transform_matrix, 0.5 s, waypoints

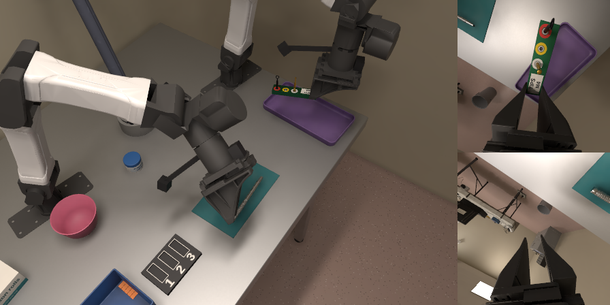R 442 -62 942, 78 -2 -62, -46 66 -60, 26. L 334 320 923, 2 -14 -99, -52 85 -13, 25. Camera 710 -277 1604, -46 38 -80, 69 73 -4
right matrix: -0.423 -0.459 0.781 0.442 -0.755 0.656 -0.024 -0.062 -0.501 -0.600 -0.624 0.942; gripper: 0.026
left matrix: -0.856 -0.516 0.019 0.334 -0.514 0.847 -0.137 0.320 0.054 -0.127 -0.990 0.923; gripper: 0.025

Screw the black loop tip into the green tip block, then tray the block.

right matrix: -0.583 -0.476 0.658 0.472 -0.682 0.727 -0.078 -0.108 -0.442 -0.494 -0.749 0.917
left matrix: -0.979 -0.178 -0.101 0.347 -0.174 0.984 -0.042 0.353 0.107 -0.024 -0.994 0.876; gripper: 0.015
